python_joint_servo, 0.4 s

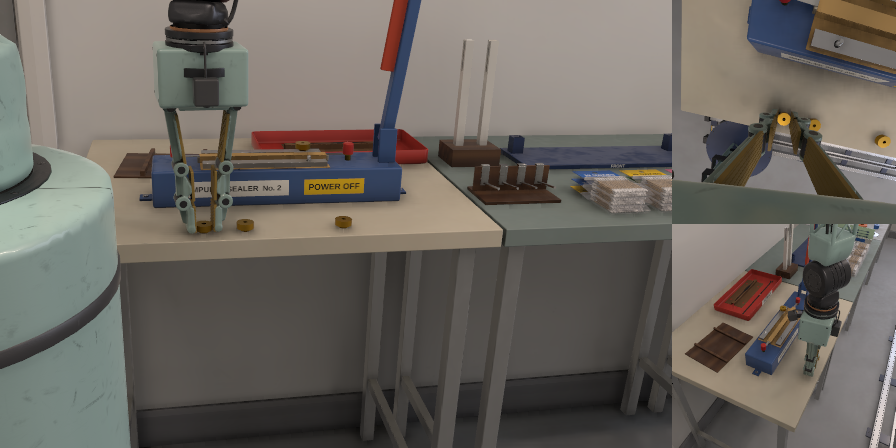R joints 26 45 137 1 -2 -33, 496 -224 29, 0 0 -100, 10 -99 0, 23. Torso joints 165. Base. Camera -530 -194 408, 91 -20 -36, -20 -98 4
arm.servo_j([0.447, 0.789, 2.395, 0.022, -0.041, -0.572])
arm.gripper.move(0.023)
torso.move(0.165)
base.move(0.000, 0.000, 0.000)

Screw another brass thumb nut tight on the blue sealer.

arm.servo_j([0.447, 0.777, 2.397, 0.018, -0.032, -0.598])
arm.gripper.move(0.012)
